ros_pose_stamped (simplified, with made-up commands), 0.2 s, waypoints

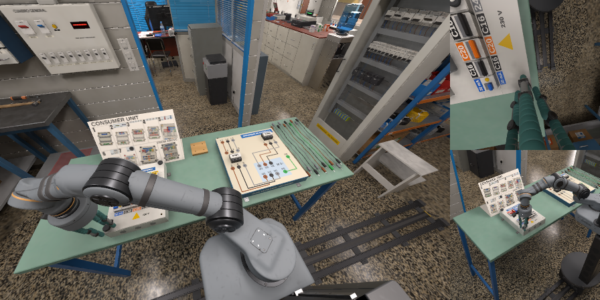R 341 541 79, 1 0 -100, -86 -51 -1, 35. Base. Camera 16 145 737, 65 -21 -73, -30 -95 0
pose: {position: {x: 0.3408, y: 0.5412, z: 0.0786}, orientation: {x: -0.869, y: 0.495, z: -0.008, w: 0.002}}
gripper: {position: 0.0353}
base: {forward: 0.0000, left: 0.0000, turn_left: 0.000}

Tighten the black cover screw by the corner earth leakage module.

pose: {position: {x: 0.3408, y: 0.5412, z: 0.0786}, orientation: {x: -0.958, y: 0.287, z: -0.007, w: 0.003}}
